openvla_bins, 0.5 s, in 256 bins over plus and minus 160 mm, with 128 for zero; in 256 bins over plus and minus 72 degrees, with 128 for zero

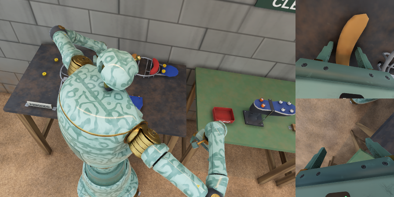R 268 257 1105, -11 58 81, -65 -66 38, 110. L -330 -208 1591, -12 59 80, -99 -2 -13, 62. Base. Camera 1218, 11 -58 -81

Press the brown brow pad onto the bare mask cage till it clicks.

128 128 128 128 128 128 255 128 128 128 128 128 128 66 128 128 128
